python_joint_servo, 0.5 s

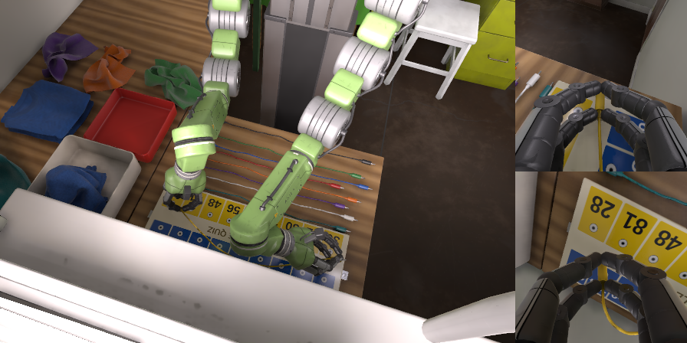R joints -10 -3 58 63 108 143 12, 553 -181 125, 16 -23 -96, -40 88 -28, 0, tips 18 -5 147, 18 7 147, -18 11 147, -18 -7 147. L joints -17 37 25 26 70 150 -33, 576 224 107, -20 78 -59, 95 31 10, 0, tips 18 6 146, 18 -7 146, -18 -11 147, -18 8 146. Torso joints 662. Base. Camera 845 95 942, -47 -12 -88, -29 96 2
right.servo_j([-0.171, -0.051, 1.013, 1.107, 1.889, 2.493, 0.216])
right.gripper.move(0.000)
right.move_thumb(0.018, -0.005, 0.147)
right.move_index(0.018, 0.007, 0.147)
right.move_middle(-0.018, 0.011, 0.147)
right.move_ring(-0.018, -0.007, 0.147)
left.servo_j([-0.304, 0.644, 0.433, 0.449, 1.218, 2.611, -0.568])
left.gripper.move(0.000)
left.move_thumb(0.018, 0.006, 0.146)
left.move_index(0.018, -0.007, 0.146)
left.move_middle(-0.018, -0.011, 0.147)
left.move_ring(-0.018, 0.008, 0.146)
torso.move(0.662)
base.move(0.000, 0.000, 0.000)

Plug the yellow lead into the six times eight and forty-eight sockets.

right.servo_j([-0.050, -0.201, 1.026, 1.378, 2.044, 2.474, 0.295])
right.move_thumb(0.018, -0.001, 0.146)
right.move_index(0.018, 0.000, 0.144)
right.move_middle(-0.018, 0.004, 0.145)
right.move_ring(-0.018, -0.001, 0.144)
left.servo_j([-0.311, 0.522, 0.628, 0.512, 1.206, 2.767, -0.568])
left.move_thumb(0.018, 0.003, 0.145)
left.move_index(0.018, -0.003, 0.144)
left.move_middle(-0.018, -0.005, 0.145)
left.move_ring(-0.018, 0.003, 0.144)
